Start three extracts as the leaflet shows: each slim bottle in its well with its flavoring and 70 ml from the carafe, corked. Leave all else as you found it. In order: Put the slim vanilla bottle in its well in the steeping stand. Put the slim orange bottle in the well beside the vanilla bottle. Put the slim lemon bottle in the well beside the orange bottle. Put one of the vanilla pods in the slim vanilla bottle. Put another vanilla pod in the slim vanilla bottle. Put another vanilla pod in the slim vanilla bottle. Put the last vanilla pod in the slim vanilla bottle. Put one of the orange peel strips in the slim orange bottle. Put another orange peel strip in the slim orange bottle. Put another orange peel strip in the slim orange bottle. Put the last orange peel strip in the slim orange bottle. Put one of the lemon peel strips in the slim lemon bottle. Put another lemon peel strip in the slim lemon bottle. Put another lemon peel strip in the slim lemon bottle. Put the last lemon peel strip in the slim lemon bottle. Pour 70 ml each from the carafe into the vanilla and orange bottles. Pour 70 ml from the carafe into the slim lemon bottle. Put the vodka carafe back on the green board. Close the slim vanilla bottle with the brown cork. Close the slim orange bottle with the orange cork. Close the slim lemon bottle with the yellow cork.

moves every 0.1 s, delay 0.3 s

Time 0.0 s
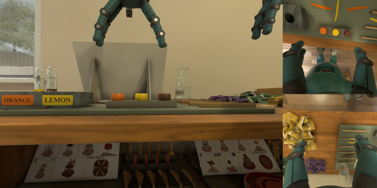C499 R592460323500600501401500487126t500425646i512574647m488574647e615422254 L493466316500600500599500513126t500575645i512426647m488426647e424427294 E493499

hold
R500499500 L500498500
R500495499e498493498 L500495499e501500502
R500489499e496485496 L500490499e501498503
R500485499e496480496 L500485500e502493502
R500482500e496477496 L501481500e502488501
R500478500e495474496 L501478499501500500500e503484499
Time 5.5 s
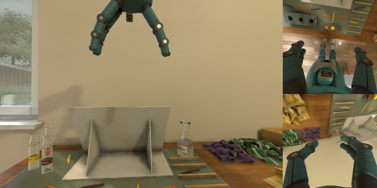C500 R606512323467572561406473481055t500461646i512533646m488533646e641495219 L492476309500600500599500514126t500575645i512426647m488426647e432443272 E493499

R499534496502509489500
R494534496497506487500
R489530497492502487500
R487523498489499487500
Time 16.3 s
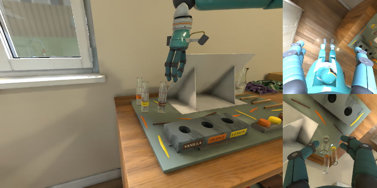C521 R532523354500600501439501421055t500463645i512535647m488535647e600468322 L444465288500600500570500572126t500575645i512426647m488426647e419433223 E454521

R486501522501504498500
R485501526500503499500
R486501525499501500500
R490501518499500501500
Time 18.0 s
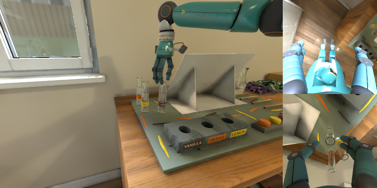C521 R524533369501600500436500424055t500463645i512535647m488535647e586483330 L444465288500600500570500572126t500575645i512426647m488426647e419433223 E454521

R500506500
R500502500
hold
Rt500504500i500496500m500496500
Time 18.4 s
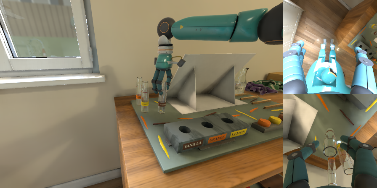C521 R524542370501600500436500424055t500463645i512535647m488535647e586486329 L444465288500600500570500572126t500575645i512426647m488426647e419433222 E454521

Rt500505500i500495500m500495500
Rt500505500i500495500m500495500
Rt500505500i500495500m500495500
Rt500505500i500495500m500495500
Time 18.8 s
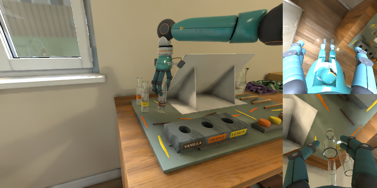C521 R524542370501600500436500424049t500466646i512533647m488533647e586486329 L444465288500600500570500572126t500575645i512426647m488426647e419433223 E454521

Rt500505500i500495500m500495500
Rt500505500i500495500m500495500
Rt500505500i500495500m500495500
Rt500505500i500495500m500495500
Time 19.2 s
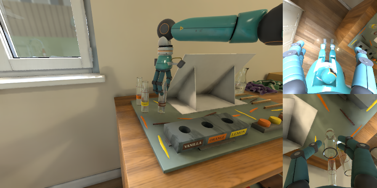C521 R524542369501600500436500424036t500472646i512526647m488526647e586486329 L444465288500600500570500572126t500575645i512426647m488426647e419433223 E454521

Rt500505500i500495500m500495500
Rt500500499i500499500m500498500
Rt500506498i500495499m500495499
Rt500513496i500491497m500491497
Rt500518494i500487496m500488496
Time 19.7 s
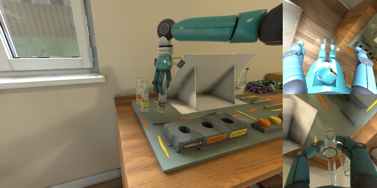C521 R524542370501600500436500424029t500476646i512522647m488522647e586486329 L444465288500600500570500572126t500575645i512426647m488426647e419433223 E454521

hold
Rt500517494i500486496m500487496
Rt500516494
hold
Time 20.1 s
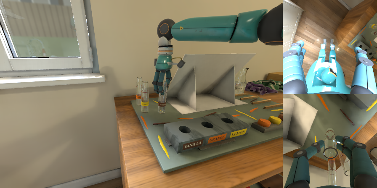C521 R524542370501600500436500424026t500478645i512521647m488521647e586486329 L444465288500600500570500572126t500575645i512426647m488426647e419433223 E454521

hold
R501497499
R501493497501500500500
R504486491503498500500
R507481482504495499500
R510478471505493498500
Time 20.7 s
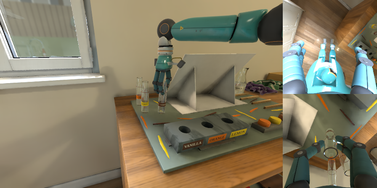C521 R524541369501600500436500424026t500478645i512521647m488521647e587485329 L444465288500600500570500572126t500575645i512426647m488426647e419433223 E454521

R511478462505492498500
R511479456504492498500
R511482453501492499500
R510486452498492500500
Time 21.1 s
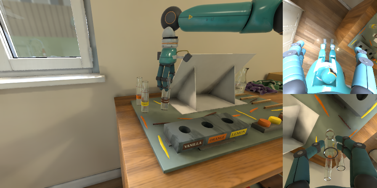C521 R527533360502600507442507419026t500478645i512521647m488521647e596475325 L444465288500600500570500572126t500575645i512426647m488426647e419433222 E454521

R509491453495493501500
R508498458493494501500
R507503465493496501500e493440479
R504505476495498502500e492458484
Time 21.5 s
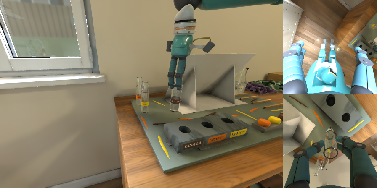C521 R532526339502600509452509413026t500478645i512521647m488521647e604456318 L444465288500600500570500572126t500575645i512426647m488426647e419433223 E454521

R502505487496499502500e496482492
R501504495
hold
hold
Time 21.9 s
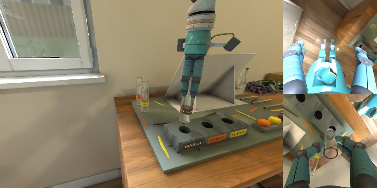C521 R534527326500600501457501410026t500478645i512521647m488521647e601439311 L443466288500600500570500572126t500575645i512426647m488426647e419433223 E454521

hold
R500503501
R499506501499500499500
R499506501
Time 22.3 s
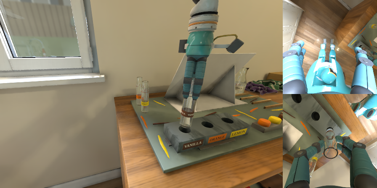C521 R535528325499600500457499410026t500478645i512521647m488521647e601438311 L444465288500600500570500572126t500575645i512426647m488426647e419433222 E454521

R499506501
R499503501
hold
hold
